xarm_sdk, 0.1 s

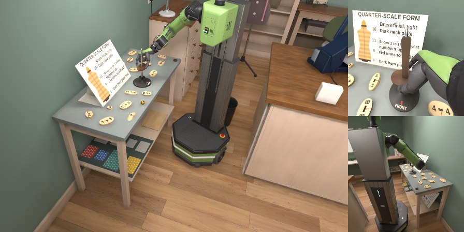R 393 -344 919, 48 17 -86, 31 -95 -1, 35, tips 16 12 124, 15 79 125, 6 45 63, -10 43 56. Base. Camera 1527 819 1811, -62 -46 -64, -64 77 6
arm.set_servo_cartesian([392.7, -343.6, 919.0, -179.2, -30.5, 17.8])
arm.set_gripper_position(313)
arm.move_thumb(16.2, 11.6, 124.1)
arm.move_index(14.9, 79.3, 125.3)
arm.move_middle(6.0, 44.6, 63.1)
arm.move_ring(-10.0, 42.8, 55.8)
base.move(0.0, 0.0, 0.0)

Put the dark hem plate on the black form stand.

arm.set_servo_cartesian([392.8, -343.9, 894.9, -179.7, -30.6, 17.9])
arm.set_gripper_position(177)
arm.move_thumb(17.1, 25.8, 123.6)
arm.move_index(15.8, 69.3, 124.3)
arm.move_middle(6.0, 44.7, 63.0)
arm.move_ring(-10.0, 42.8, 55.7)
